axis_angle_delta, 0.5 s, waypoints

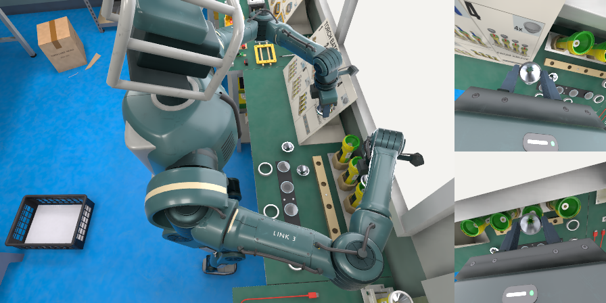R 530 -87 212, 16 0 -99, 1 -100 0, 44. L 458 184 217, 17 1 -99, 0 -100 -1, 44. Base. Camera 147 -432 1007, -3 52 -86, 100 -5 -7

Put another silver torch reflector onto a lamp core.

right position: 0.6 -0.6 -0.5; rotation: -0.28 -0.96 -0.03 0.3; gripper: 4.2
left position: 7.0 -9.7 -0.4; rotation: -0.12 0.26 -0.96 0.4; gripper: 4.2
base: 0.0 0.0 0.0
